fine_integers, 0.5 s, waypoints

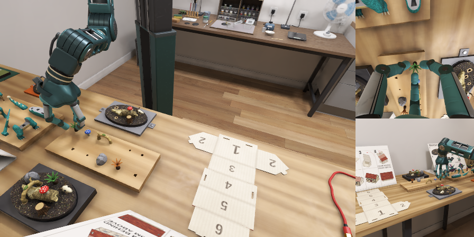R 340 350 54, 0 0 -100, -100 -1 0, 25, tips 0 -21 153, 19 11 153, -18 10 153. Base. Camera 307 887 477, -42 -62 -66, -85 52 5
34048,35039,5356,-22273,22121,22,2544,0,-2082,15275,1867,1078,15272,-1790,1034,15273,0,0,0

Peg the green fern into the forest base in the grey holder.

34037,35031,5796,-22417,21995,-29,1132,0,-1851,15172,1479,885,15129,-1350,768,15073,5,0,13
